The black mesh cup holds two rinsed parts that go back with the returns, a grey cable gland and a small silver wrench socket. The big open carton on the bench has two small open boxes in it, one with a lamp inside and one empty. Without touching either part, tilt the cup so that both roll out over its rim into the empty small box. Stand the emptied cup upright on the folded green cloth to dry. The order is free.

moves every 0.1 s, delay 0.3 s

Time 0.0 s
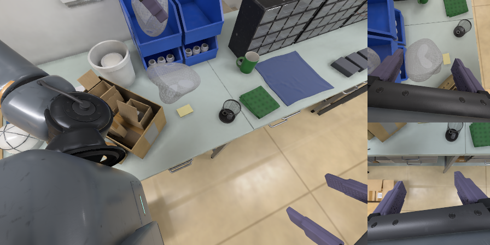C565 R555581248473583549584495555094e567540140 L480566372552584516515510402094e381531322

hold
B501498502
B504493506
B507485512
B511478518
B515471524
B519464529
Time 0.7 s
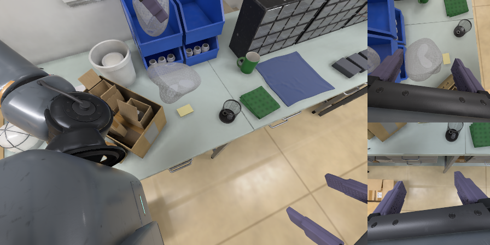C565 R555581248473583549584495555094e566539139 L480566372552584516515510402094e381531323

B522459533
B524454538
B527450542
B529446545
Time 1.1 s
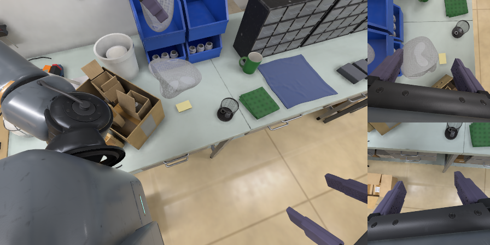C565 R555581248473583549584495555094e564539140 L480566372552584516515510402094e381531325

B531443547
B532441549
B533440550
B533439551
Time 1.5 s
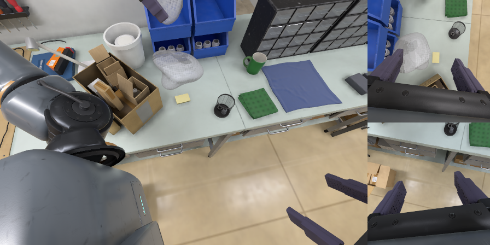C565 R555581248473583549584495555094e563539140 L480566372552584516515510402094e380531326

B533440551
B533441549
B531443547
B529446545
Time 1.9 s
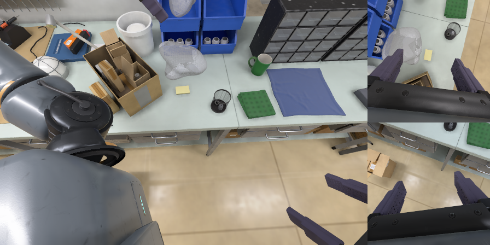C565 R555581248473583549584495555094e562539140 L480566372552584516515510402094e380531326

B527450542
B525454538
B522459534
B518465529
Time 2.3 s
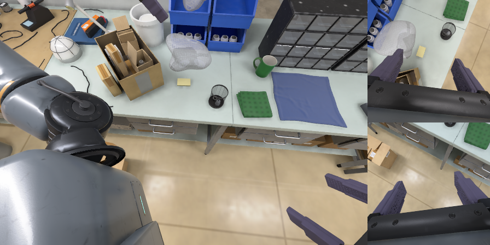C565 R555581248473583549584495555094e563539140 L480566372552584516515509402094e380531326

B515471524
B511478518
B508485513
B504492507
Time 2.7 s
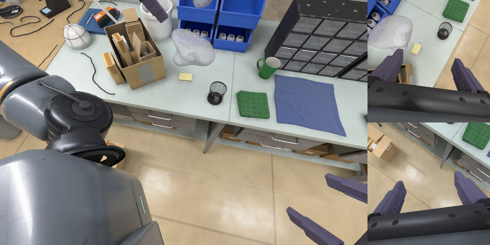C565 R555581248473583549584495555094e565539140 L480566372552584516515510402094e381531324

hold
hold
hold
hold
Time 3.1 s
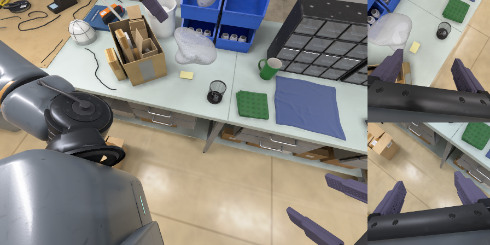C565 R555581248473583549584495555094e567540140 L480566372552584516515510402094e381531322

hold
L504505499
L510511499500499499500
L518521497500498497500
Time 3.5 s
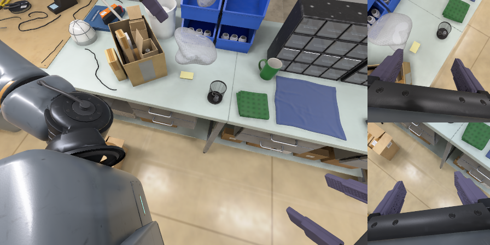C565 R555581248473583549584495555094e567540140 L480566372552584516515510402094e381531322

L525531495500497495500
L531540493500497494500
L534545492501497493500
L533547491501496492500
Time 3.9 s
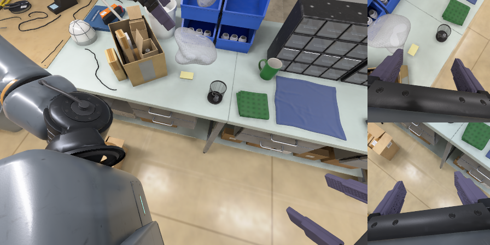C565 R555581248473583549584495555094e567539140 L485573371554582517518509402094e382534326

L531548490501496491500
L529550489501496490500
L528550489501496489500
L526550489502496488500
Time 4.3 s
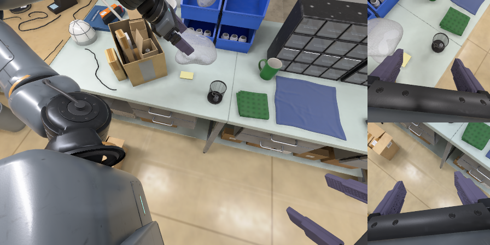C565 R555581248473583549584495555094e567539140 L500593367562576521524508403094e384544335

L525551489502497488500
L523552489502497487500
L520552490502496487500
L516548493502496487500
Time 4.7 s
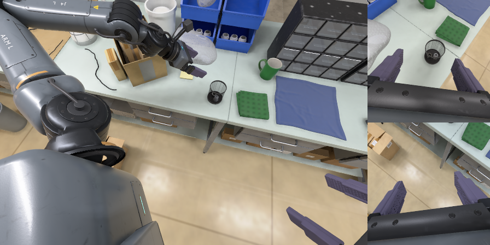C565 R555581248473583549584495555094e567539140 L512615362572564526530505405094e388551342

L512542496502497489500
L506530500503498492500
L502519501502499494500
L501509501
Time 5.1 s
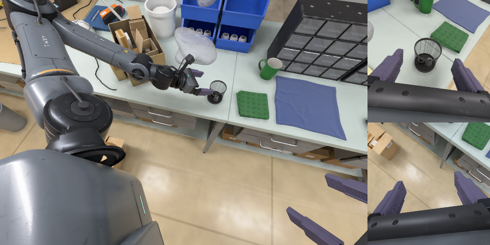C565 R555581248473583549584495555094e567539140 L521636358581549531535500406094e398561352

L501503500501500499500
hold
hold
L504507503
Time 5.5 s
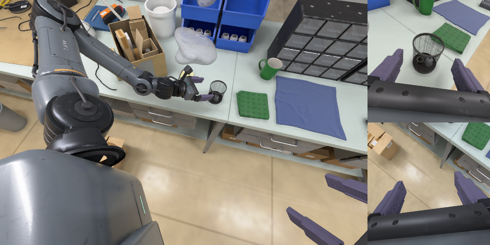C565 R555581248473583549584495555094e567539140 L523643358584542533537500407094e405569356

L510515505
L517524506
L521529508
L523530509
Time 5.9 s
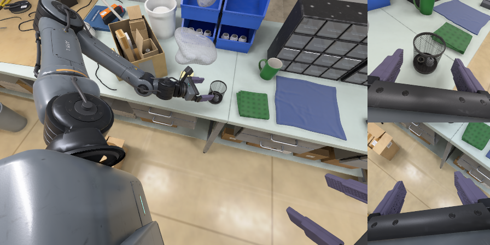C565 R555581248473583549584495555094e567539139 L524646359584542533537500407094e406570357

L523528509
L521524509
L518519507
L513512505
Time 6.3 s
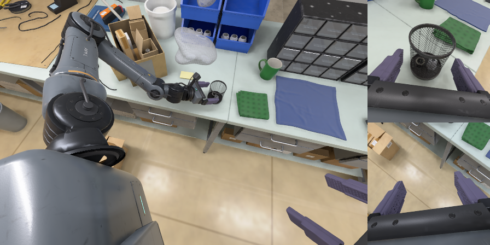C565 R555581248473583549584495555094e567539140 L533658363585542533536500407094e417580360

L508506503
L504502502
hold
hold
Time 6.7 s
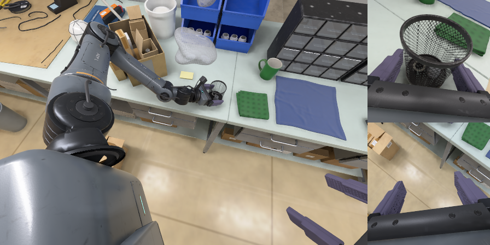C565 R555581248473583549584495555094e567539140 L540665366584542533537500407094e425587362

L499500500500500500460
L499500500500500500460
L500500500500500500460
hold
L500500500500500500460
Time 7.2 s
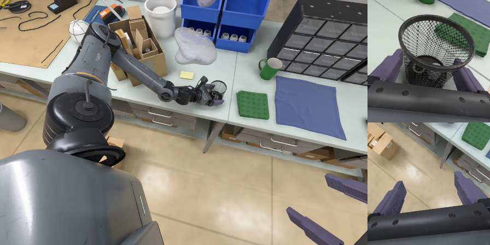C565 R555581248473583549584495555094e567539140 L541666366584542533537500407094e426588362

L500500500500500500490
L500500500500500500490
L500500500500500500490
hold
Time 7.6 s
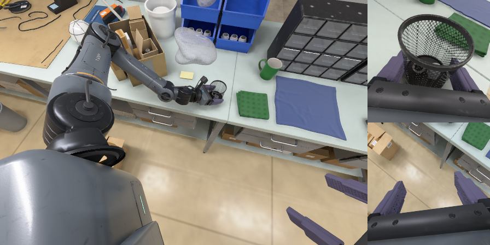C565 R555581248473583549584495555094e567540140 L541666366584542533537500407081e426588362

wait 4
L500495500
L499489501
L499478503499499500500
L497468505
L492459510499498500500
L487452515498496499500
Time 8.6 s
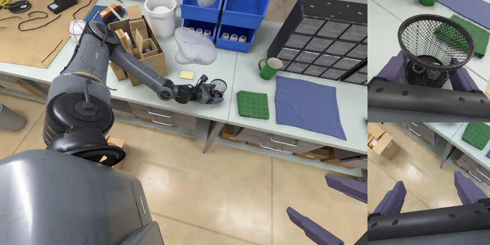C565 R555581248473583549584495555094e567539140 L541663366584542533537500407081e425587362

L482452522496495499500
L478455527495494499500
L474459532495492498500e465478484
L471464535494491497500e467481482
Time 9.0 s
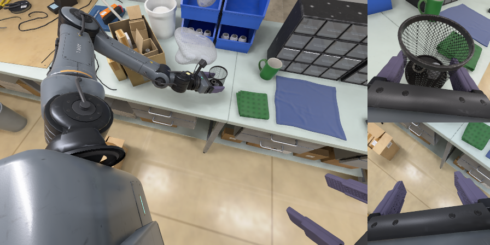C565 R555581248473583549584495555094e567540139 L536644371583543536541497409081e415576360

L469468537493490497500
L467471538492490497500
L466474540491489496500
L465476542491488495500
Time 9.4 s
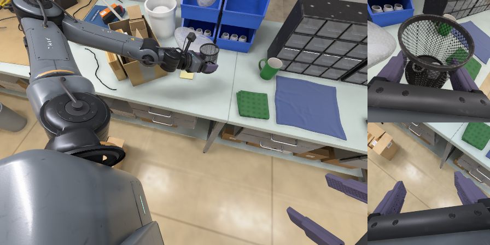C565 R555581248473583549584495555094e567540140 L524627386579543542552487415081e400565353

L465478542491487494500e483494485
L464481542490486493500e484497486
L463484542489486493500
L464486542490487493500
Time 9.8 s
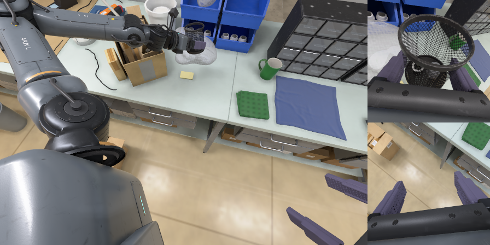C565 R555581248473583549584495555094e567540139 L509615403574545550564473428081e390559346

L465489542490486492500
L465491541490486492500
L464493541490486492500e498504499
L464494541490486491500e499508501
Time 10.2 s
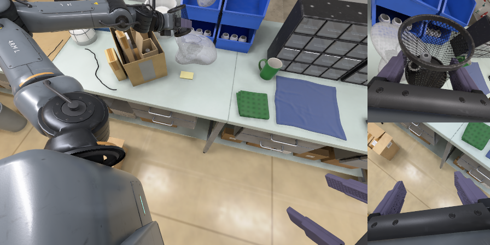C565 R555581248473583549584495555094e567539139 L493609422568545557573455449081e385557341

L464496541490486491500
L464497541491486491500
L467499538492487492500
L471500533494489493500
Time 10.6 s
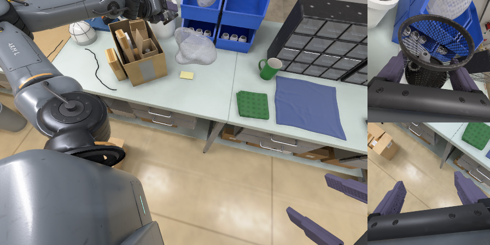C565 R555581248473583549584495555094e567540140 L477606440561546564574438474081e384559340

L479500524496492495500
L487500514498495498500
L494500506499498499500
hold
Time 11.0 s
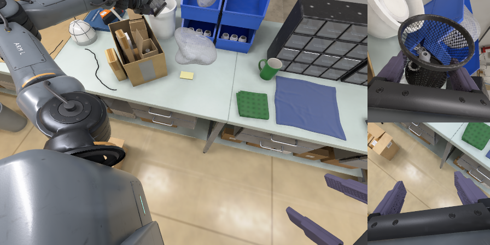C565 R555581248473583549584495555094e567540139 L463606456555547569569428494081e386561343

hold
hold
L500499500498498498500
L500499500495496495500
L501500500491493490500
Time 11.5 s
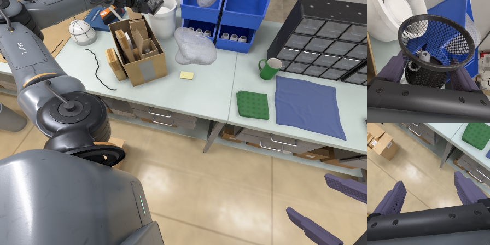C565 R555581248473583549584495555094e567540140 L461606458554547570568427497081e387561344

L501500500488490486500
L499502502486488484500
L498503503485488484500
L497504505485488484500
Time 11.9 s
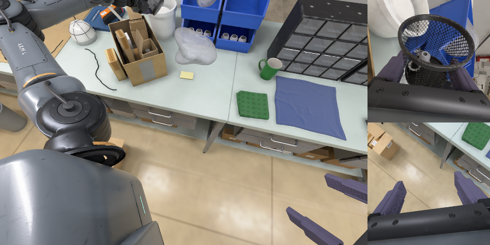C565 R555581248473583549584495555094e567540140 L461606458554548569561421507081e387562344

L496504506485487484500e504509504
L496504506486487484500e504510504
L496505506488489486500
L495504506489490487500
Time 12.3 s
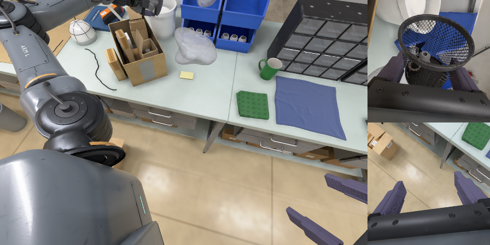C565 R555581248473583549584495555094e567540140 L460607460553550568537414535081e388565345

L495503506491491488500
L496502505492492490500
L497501504493493491500
L498501503494494492500
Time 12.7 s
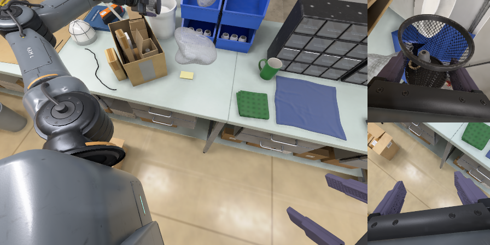C565 R555581248473583549584495555094e567539140 L458609462553552568509418556081e390568346

L497501503495495493500
L497501503495495493500
L497501503495495493500
L497501503495495494500
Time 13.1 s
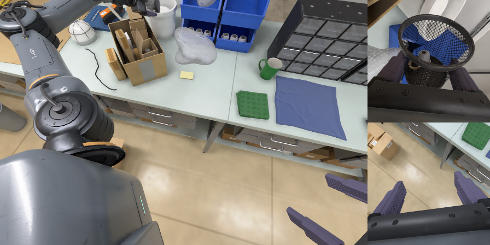C565 R555581248473583549584495555094e567539140 L457610464553552568491424565081e391569347

L496500503495495494500
L496500503494495493500
L496501502494495493500
L497500502495495494500
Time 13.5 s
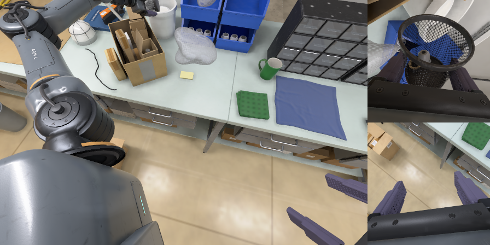C565 R555581248473583549584495555094e567539140 L455611465553551568478431569081e391570348

L497499503496495494500
L496498503496495493500
L496497502497495492500
L495496501499495491500
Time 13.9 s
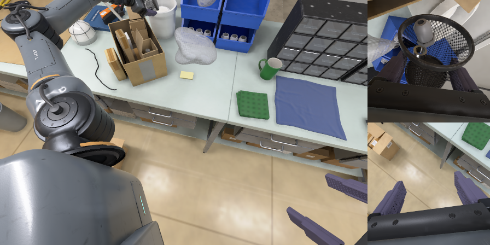C565 R555581248473583549584495555094e567539140 L454611466553552567466440573081e392571348

L495495500500496491500
L495494500499496491500
L495494501499497491500
L496494501500497493500
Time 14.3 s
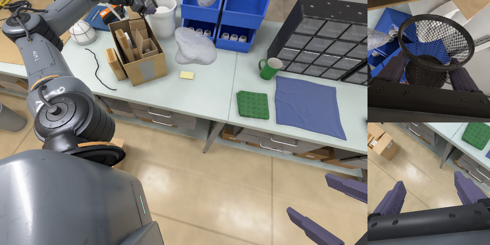C565 R555581248473583549584495555094e567539140 L452610467553548569454448572081e391573347

L497496500499498495500
hold
L500499500500500499500
hold
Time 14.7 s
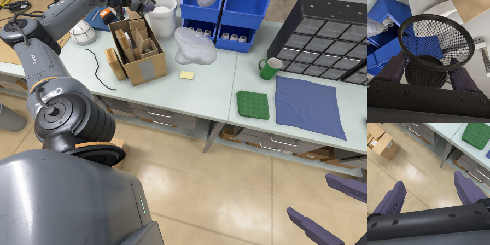C565 R555581248473583549584495555094e567539140 L450607467555542572444455570081e388575345

L500500500
L500499500
L502497499502501502500
L504494496504503505500
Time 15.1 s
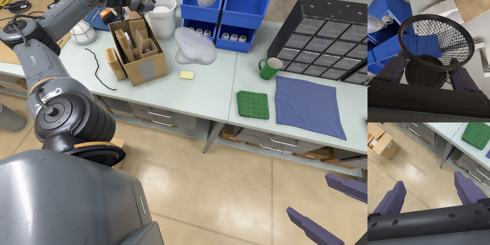C565 R555581248473583549584495555094e567539140 L450607467556541572442457570081e388575345

L510490492507506509500e497498497
L517487487511508513500e495496495
L525486480514511517500e494495496
L532487474515513519500
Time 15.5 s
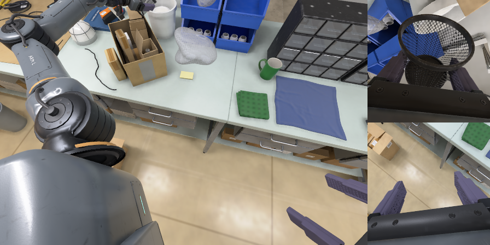C565 R555581248473583549584495555094e567539140 L451605466556541572447451569081e387574344

L537491470515513519500
L540494467516513519500
L544497465516514519500
L546499463516514519500
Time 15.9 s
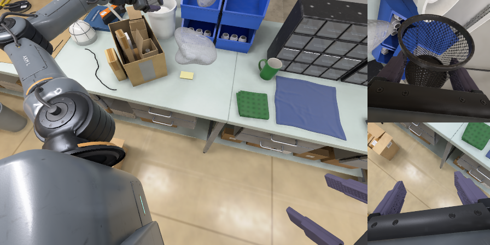C565 R555581248473583549584495555094e567540140 L463600456558541571475426563081e385572342

L547501462516514518500
L548503461516514517500e508499508
L548505462515513517500
L548506462515513516500
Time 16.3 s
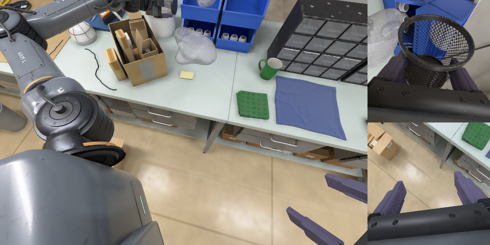C565 R555581248473583549584495555094e567539140 L483599441560541569511411544081e385568342

L547508462515513516500
L547509461515513516500
L547509461515513515500
L547511462515512515500
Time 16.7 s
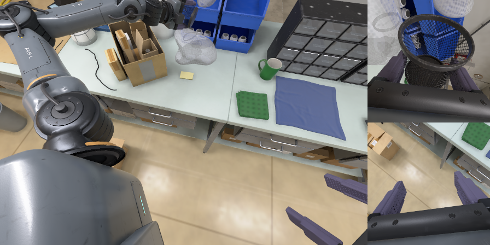C565 R555581248473583549584495555094e567540139 L504602424563541566541410517081e389567346

L547512462516512515500
L547514462516512514500
L546515462515512514500
L546516462515512514500
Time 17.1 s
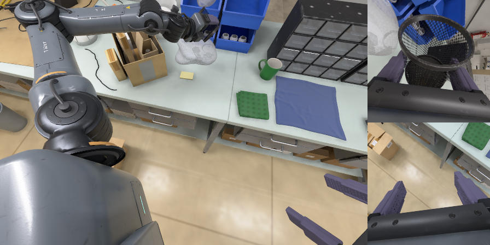C565 R555581248473583549584495555094e567540140 L525606407565542563562423487080e401568354

L545517463515512514500
L545520464515512513500
L544521464515512513500e548513507
L544523464515512512500e549511504
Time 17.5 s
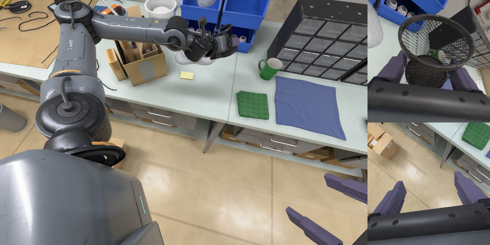C565 R555581248473583549584495555094e567540140 L545613390568542561572444458080e418572361

L543525465514511511500
L541529465514510511500
L539533467513510510500
L537537469511509509500
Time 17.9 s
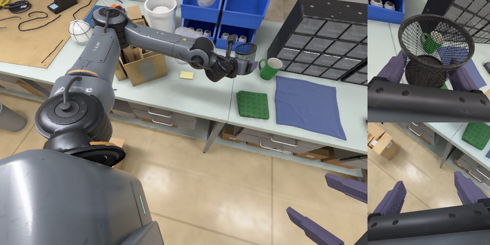C565 R555581248473583549584495555094e567539140 L565622374570542558570471435080e440578365

L531542474508507507500
L524544480506505504500e538510487
L515541488504503502500
L508535493
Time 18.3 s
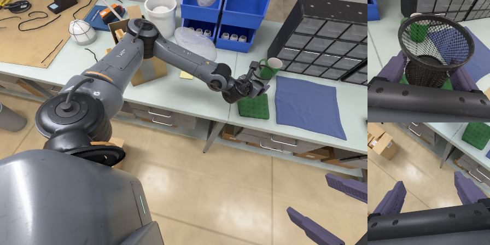C565 R555581248473583549584495555094e567539140 L582638360572542555563494423080e461584362

L503529497500501500500
L501522499
L501514500
L500509500
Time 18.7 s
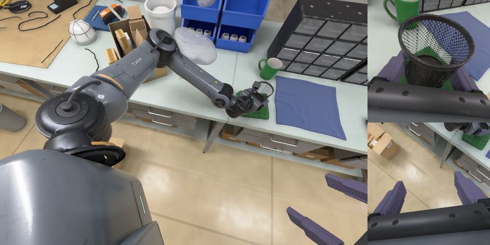C565 R555581248473583549584495555094e567539140 L588655355573542555560500420080e474589357

hold
L499503500
hold
hold
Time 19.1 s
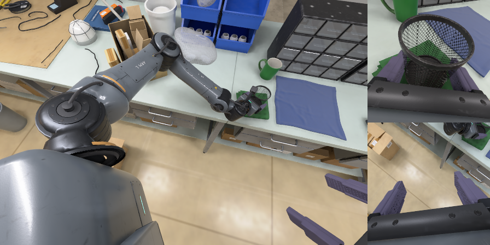C565 R555581248473583549584495555094e567539140 L589661355573541555560500420080e477592356

L499503500499500501514
hold
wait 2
L500500500500500500500
hold
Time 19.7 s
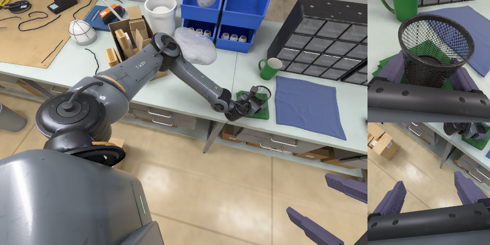C565 R555581248473583549584495555094e567540139 L589661354573542555560500420081e477592355

L498497499
L495493496
L489485492499500501500
L483475488498500502500
L480470485497500504500
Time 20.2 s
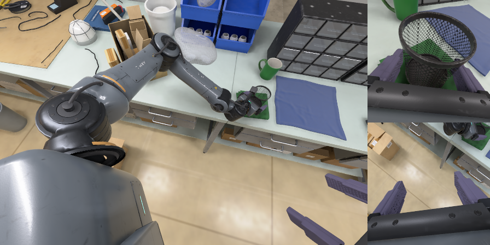C565 R555581248473583549584495555094e567539140 L588661354573542554560500420094e477592356

L479469484496500506500
L481469485495500507500
L483472488494500508500
L485475490494499508500
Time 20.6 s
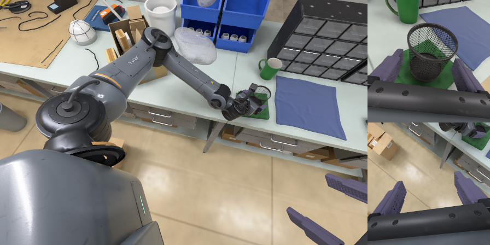C565 R555581248473583549584495555094e567540139 L582651349571546553560500420094e469589359

L487479492495499507500
L491485494497499506500
L494491497498499504500
hold
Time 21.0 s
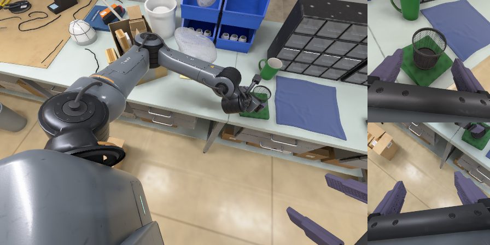C565 R555581248473583549584495555094e567540139 L574638343566557549559500420094e466594359

hold
hold
hold
hold
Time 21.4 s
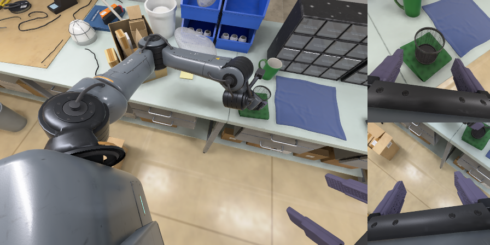C565 R555581248473583549584495555094e567539140 L571634341563562547560500420094e470594358

hold
hold
hold
hold
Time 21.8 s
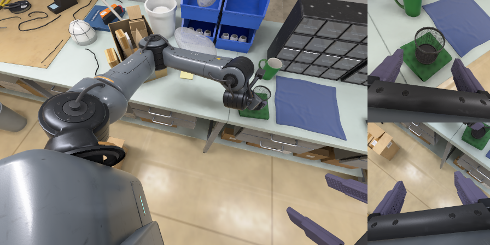C565 R555581248473583549584495555094e567539140 L571634342562562547560500420094e470594357

hold
hold
hold
hold
